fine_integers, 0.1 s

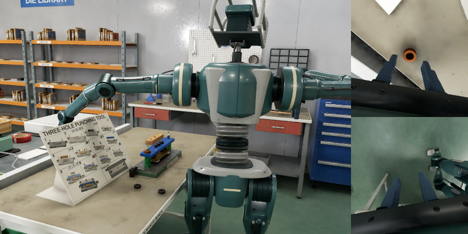R 310 -330 268, 0 0 -100, -100 2 0, 36. L 133 793 44, -3 9 -100, -93 -36 0, 49. Base. Camera -1205 114 561, 97 10 -21, 11 -99 2
30981,-33009,26773,-22028,22373,-37,3562,13273,79317,4384,-25486,17449,1192,4933,0,0,0

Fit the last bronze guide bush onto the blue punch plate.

30984,-33023,26789,-22034,22374,-33,3562,13336,79238,3933,-25496,17454,1183,4933,13,-4,1
